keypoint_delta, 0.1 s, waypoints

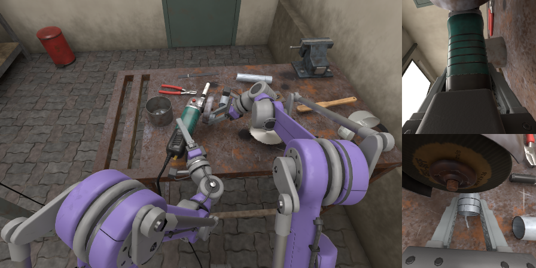R 41 650 559, -67 72 19, 28 0 96, 35. L -73 566 443, -41 -4 91, -8 100 1, 59. Camera 665, 0 80 60, 100 0 0

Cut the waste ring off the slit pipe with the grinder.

R498503499505501511500500493 L500499499500488500499506498
